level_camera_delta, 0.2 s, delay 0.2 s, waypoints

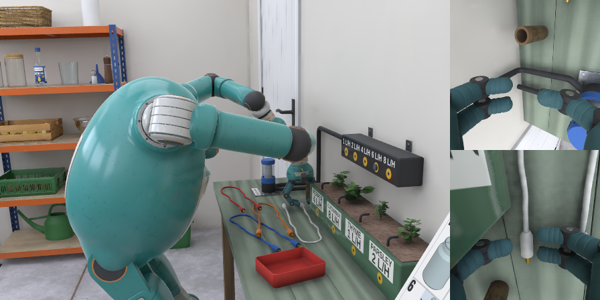R 249 481 1374, 9 100 0, -100 9 -4, 24, tips 0 -21 129, 12 20 131, -12 20 131. L 228 332 1511, 55 83 9, -84 55 0, 25, tips 0 21 129, 12 -20 130, -12 -20 130. Base. Camera 497, -1 20 98, 100 3 0

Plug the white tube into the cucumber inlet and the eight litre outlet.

R500516503500500500489t500506500i500495500m500495500 L500501500500499500499t500500500i500500500m500500500 B499500500
